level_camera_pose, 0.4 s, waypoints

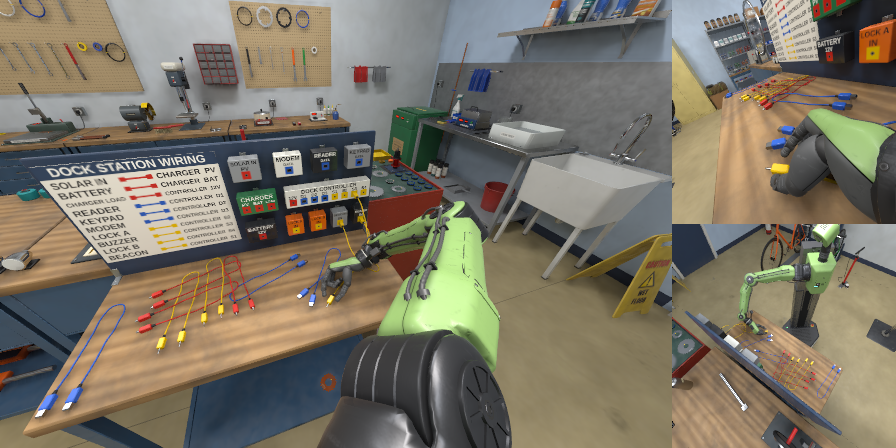R -14 585 439, -32 64 -70, -91 1 42, 16, tips 15 25 124, 15 69 126, 6 43 74, -10 40 66. Base. Head -60 36. Camera 607, 0 58 81, 100 0 0
R496646360468564430409501542016t500500500i500500500m500500500r500500500 B500500500 E500500

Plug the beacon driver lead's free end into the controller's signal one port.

R496648359468565431410501543015
